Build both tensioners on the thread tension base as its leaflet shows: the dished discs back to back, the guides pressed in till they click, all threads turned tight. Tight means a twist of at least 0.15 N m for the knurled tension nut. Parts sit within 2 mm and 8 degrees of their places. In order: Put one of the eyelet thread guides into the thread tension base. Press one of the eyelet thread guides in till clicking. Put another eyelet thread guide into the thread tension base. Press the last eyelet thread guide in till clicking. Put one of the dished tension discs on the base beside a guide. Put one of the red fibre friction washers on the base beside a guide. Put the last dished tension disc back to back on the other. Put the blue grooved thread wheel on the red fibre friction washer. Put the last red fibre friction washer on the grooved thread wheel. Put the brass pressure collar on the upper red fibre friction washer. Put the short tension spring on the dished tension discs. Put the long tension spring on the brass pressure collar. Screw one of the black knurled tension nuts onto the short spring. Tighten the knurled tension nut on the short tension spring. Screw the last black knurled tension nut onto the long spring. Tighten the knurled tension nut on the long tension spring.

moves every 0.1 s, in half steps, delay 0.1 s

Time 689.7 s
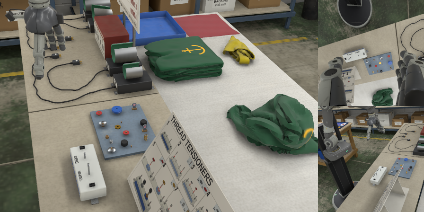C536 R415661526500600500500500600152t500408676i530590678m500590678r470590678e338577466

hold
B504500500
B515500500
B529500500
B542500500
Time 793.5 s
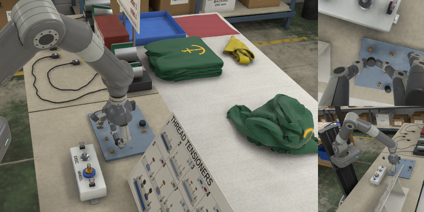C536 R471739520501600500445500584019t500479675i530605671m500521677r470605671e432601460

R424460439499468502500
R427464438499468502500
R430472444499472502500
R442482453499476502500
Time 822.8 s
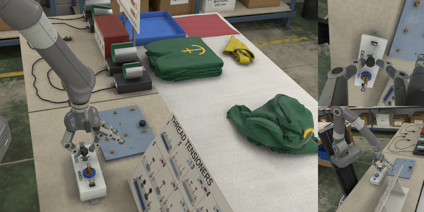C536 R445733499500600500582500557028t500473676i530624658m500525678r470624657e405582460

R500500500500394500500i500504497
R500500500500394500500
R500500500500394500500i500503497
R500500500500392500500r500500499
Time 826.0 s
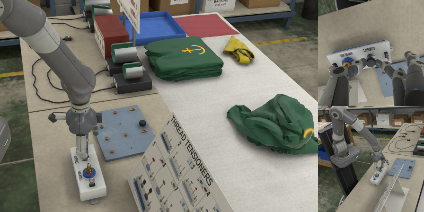C536 R445733499500600500504500600019t500477675i530600674m500520677r470595676e408583455

R502500501500596500500
R502498501500590500500
R500498500500584500500
R500500500500576500500
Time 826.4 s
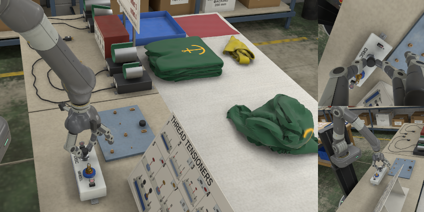C536 R445733499500600500570500572019t500477675i530600674m500520677r470595676e405582459

R502500501500568500500
R502498501500558500500
R501498503500544500500
R501500503500524500500
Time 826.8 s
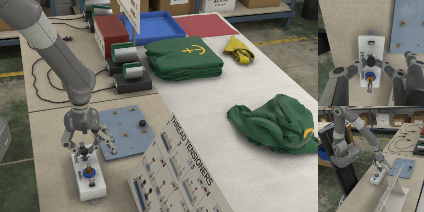C536 R445733498500600500596500527019t500477675i530600674m500519677r470595676e403582462

R500500504500508500500
hold
hold
R500500500
hold
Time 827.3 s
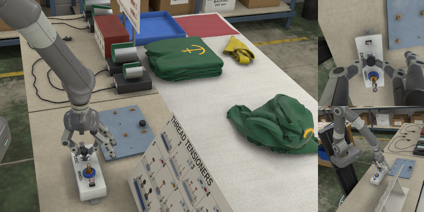C536 R445733498500600500599500516019t500477675i530600674m500520677r470595676e403582463

hold
hold
R500500500
hold
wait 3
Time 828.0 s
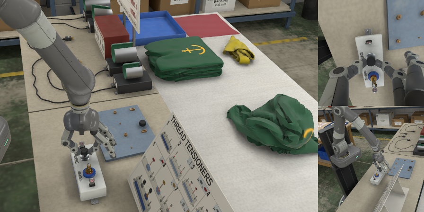C536 R445733498500600500599500517019t500477675i530600674m500519677r470595676e403582463

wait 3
Rt500519493i500499500m500471487
Rt500507498m500488496
Rt500499500i500501500m500501500
Rt500498500i500501500m500502500
Rt500497500m500503500
hold
